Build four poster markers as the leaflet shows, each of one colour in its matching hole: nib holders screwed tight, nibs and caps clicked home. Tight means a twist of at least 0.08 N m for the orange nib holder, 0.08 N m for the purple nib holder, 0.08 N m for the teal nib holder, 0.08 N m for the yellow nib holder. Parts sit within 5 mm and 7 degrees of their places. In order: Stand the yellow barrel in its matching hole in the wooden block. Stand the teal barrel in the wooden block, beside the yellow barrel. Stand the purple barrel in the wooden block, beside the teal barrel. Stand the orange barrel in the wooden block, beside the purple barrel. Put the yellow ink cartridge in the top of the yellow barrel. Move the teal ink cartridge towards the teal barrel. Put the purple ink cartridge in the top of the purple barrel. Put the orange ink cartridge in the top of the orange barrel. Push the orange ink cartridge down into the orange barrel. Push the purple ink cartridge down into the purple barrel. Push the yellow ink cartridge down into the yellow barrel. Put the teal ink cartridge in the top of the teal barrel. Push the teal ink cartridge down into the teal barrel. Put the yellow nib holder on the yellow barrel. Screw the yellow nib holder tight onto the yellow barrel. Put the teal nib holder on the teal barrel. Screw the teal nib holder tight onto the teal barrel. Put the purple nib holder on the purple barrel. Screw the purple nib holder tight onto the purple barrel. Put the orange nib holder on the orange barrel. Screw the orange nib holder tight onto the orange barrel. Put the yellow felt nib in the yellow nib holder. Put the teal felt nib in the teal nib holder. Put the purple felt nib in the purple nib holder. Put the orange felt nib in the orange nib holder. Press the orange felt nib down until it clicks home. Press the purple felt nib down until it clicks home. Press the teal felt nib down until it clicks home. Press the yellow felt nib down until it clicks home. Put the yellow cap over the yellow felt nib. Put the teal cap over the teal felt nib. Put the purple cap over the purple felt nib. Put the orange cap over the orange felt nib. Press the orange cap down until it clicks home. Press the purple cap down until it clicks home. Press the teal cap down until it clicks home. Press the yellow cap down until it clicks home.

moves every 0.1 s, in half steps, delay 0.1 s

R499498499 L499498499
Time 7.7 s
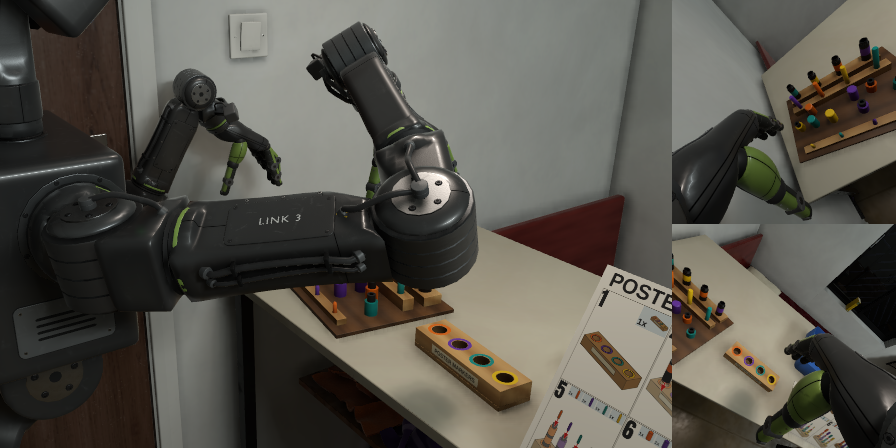C521 R528577483500600500580500561096t515488623i521606624m504606625r487607622l472604602e526557398 L462608582500600500420499440096t515512623i521394624m504394625r487393622l472396602e404621553

hold
Li501500500r500511501l500502501
Li502500500m501500500r500542494l502524507
Li502500500m502500500r502564467l506554496
Lr503552448l507561468
Lr502524456l504538454
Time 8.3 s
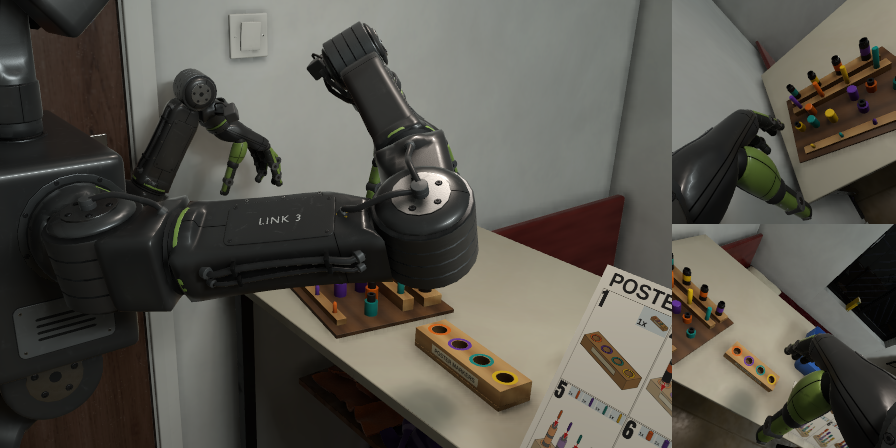C521 R528577483500600500580500561096t515488623i521606624m504606625r487607622l472604602e526557398 L462608582500600500420499440096t515512623i523395624m505394625r488449603l476437606e404621553

Ll502512463
Lr500500495l500500483
Lr500499495l501500494
Lr500499496
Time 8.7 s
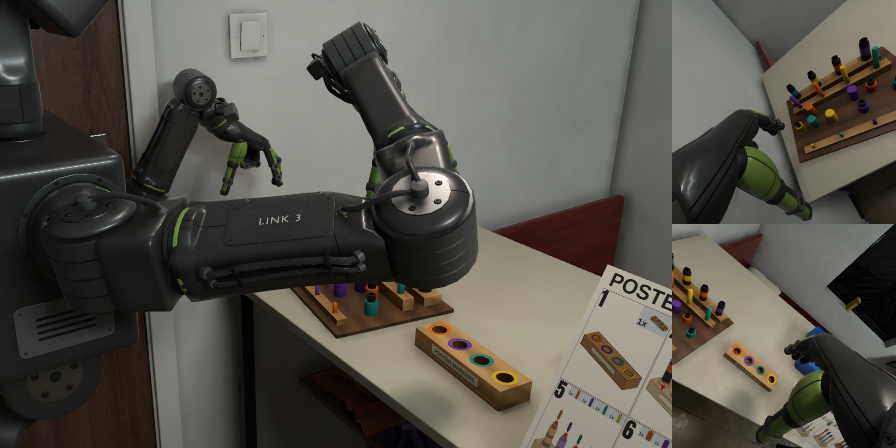C521 R528577483500600500580500561096t515488623i521606624m504606625r487607622l472604602e526557398 L462608582500600500420499440096t515512623i523394624m506394625r490461570l478461561e404621553

Ri501500500r500489501l500498501
Ri502500500m501500500r500458494l502476507
Rm502500500r502437467l506446496
Rm502500500r503449447l507439468
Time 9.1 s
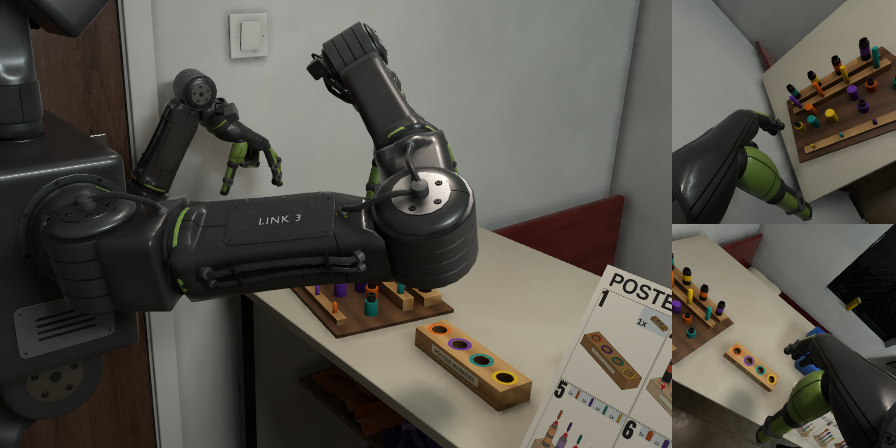C521 R528577483500600500580500561096t515488623i522605624m504606625r487578620l473590608e526557398 L462608582500600500420499440096t515512623i523394624m506394625r490460567l479461559e404621553

Ri501500500r502476456l505460455
Rr501496479l501489465
Rl500501483
Rr500500498l500501494
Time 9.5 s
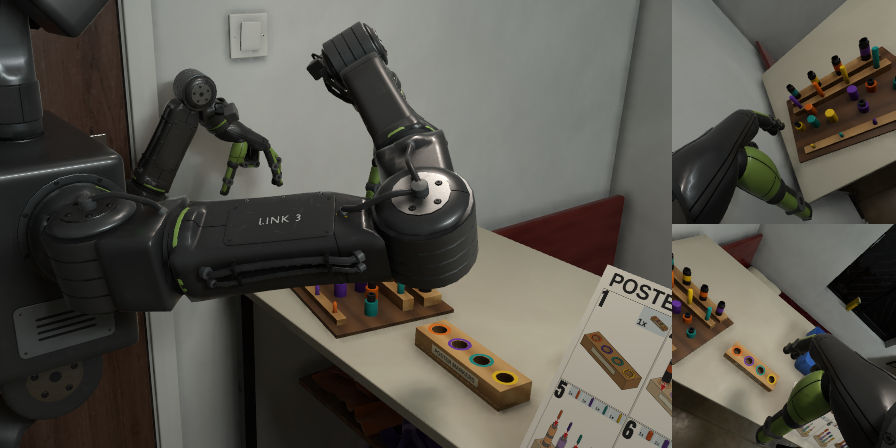C521 R528577483500600500580500561096t515488623i524605624m506606625r490540571l478539565e526557398 L462608582500600500420499440096t515512623i523394624m506394625r490460567l479461559e404621553

R499492499r500501496l501500496 L499492499
R499478499e500482500 L499478499e500482500
R499466499r500500498e500466500 L499466499e499466499
R499462499r500500499e500462500 L499460499e497462497
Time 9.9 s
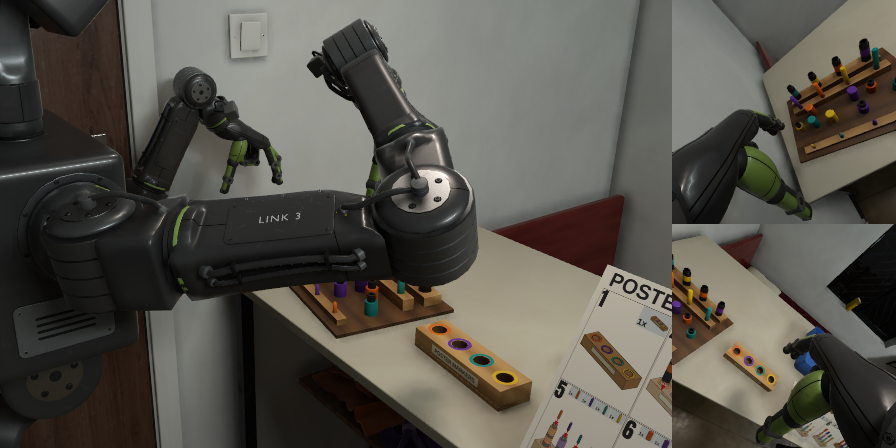C521 R528574483500600500580500561096t515488623i524605624m506606625r490540567l479539559e525553398 L463604582500600500420500440096t515512623i523394624m506394625r490460567l479461559e404617553

R497474497e500474500 L499472499e499474499
R497486497
hold
hold
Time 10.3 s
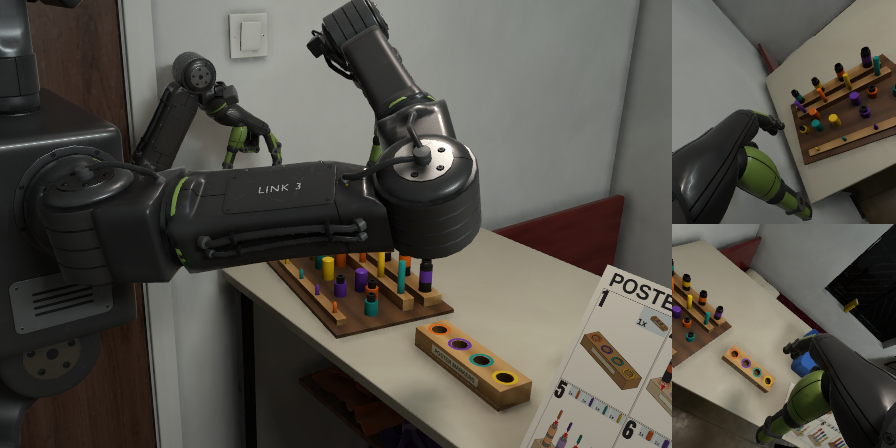C521 R528570483500600500580500561096t515488623i524605624m506606625r490540566l479539559e526550398 L463600582499600500420499440096t515512623i523394624m506394625r490460567l479461559e404613553

hold
hold
B501499499
B505493493
L499498499 B512482483
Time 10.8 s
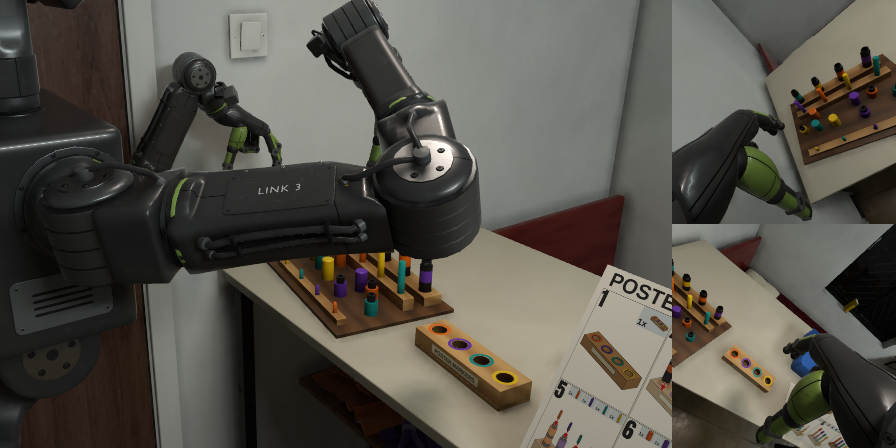C521 R528570483500600500580500560096t515488623i524605624m506606625r490540566l479539559e526549397 L463600582500600500420500441096t515512623i523394624m506394625r490460567l479461559e406613552

B520469472
R514504491 B527459464
B531452458
B532449455
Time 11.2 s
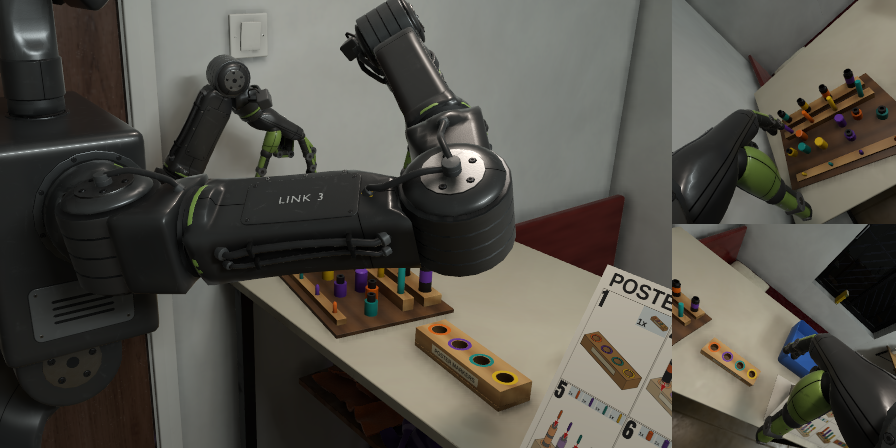C521 R547570466500600499585500553096t515488623i524605624m506606625r490540566l479539559e539550378 L491600571500600500415500448096t515512623i523394624m506394625r490460567l479461559e436613545

B531451456
B528455460
B523463467
B517473476
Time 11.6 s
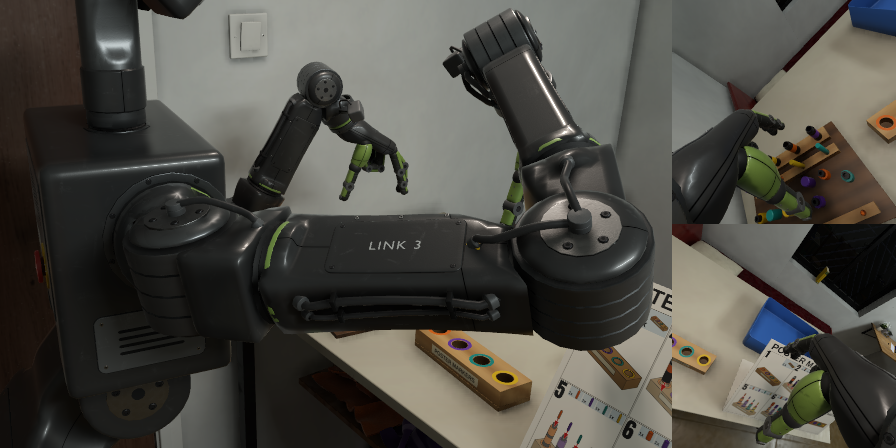C521 R571570438500600500591500542096t515488623i524605624m506606625r490540566l479539559e551549354 L529600549499600500409499459096t515512623i523394624m506394625r490460567l479461559e468613532

B510486486
hold
hold
hold
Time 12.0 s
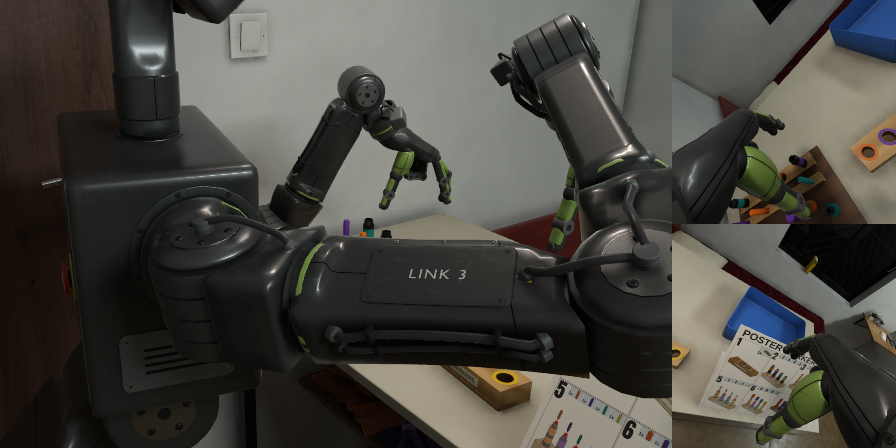C521 R577570430500600500592500539096t515488623i524605624m506606625r490540566l479539559e553549350 L538600543499600500407499462096t515512623i523394624m506394625r490460567l479461559e474613529

hold
R507502492
hold
hold
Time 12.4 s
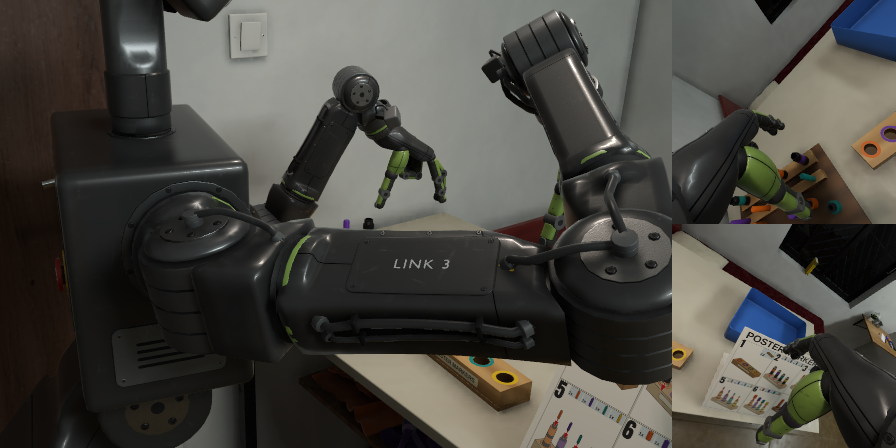C521 R576570431500600500592500539096t515488623i524605624m506606625r490540566l479539559e553550349 L538600543499600500407499462096t515512623i523394624m506394625r490460567l479461559e474613529

hold
hold
E509500
E532500
